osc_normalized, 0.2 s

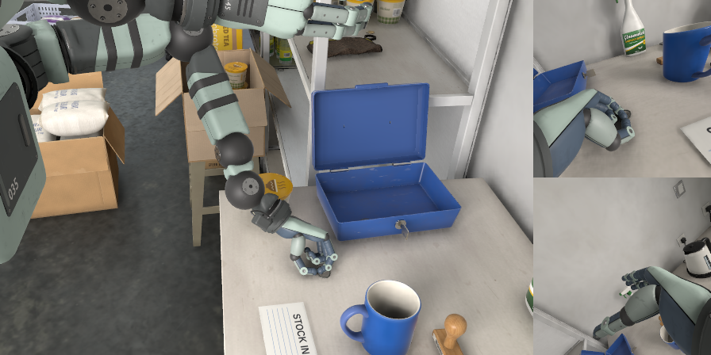R 504 -103 546, 66 75 -9, 73 -66 -17, 81, tips 13 -10 103, 18 89 104, 3 90 105, -11 90 102. L 562 48 -1, 16 -56 -81, -98 -18 -6, 0, tips 15 -32 91, 16 -44 92, 5 -36 62, -8 -34 55. Camera 402 -622 680, 8 82 -57, 100 -9 1

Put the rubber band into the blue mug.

[0.000, 0.000, 0.000, 0.000, 0.000, 0.000, -1.00, 0.000, 0.000, 0.000, 0.000, 0.000, 0.000, 0.000, 0.000, 0.000, 0.000, 0.000, 0.000, 0.000, 0.000, 0.009, 0.000, 0.000, 0.000, 1.00, 0.000, 0.000, 0.000, 0.000, 0.007, -0.002, 0.000, 0.000, -0.010, 0.000, 0.000, -0.006]
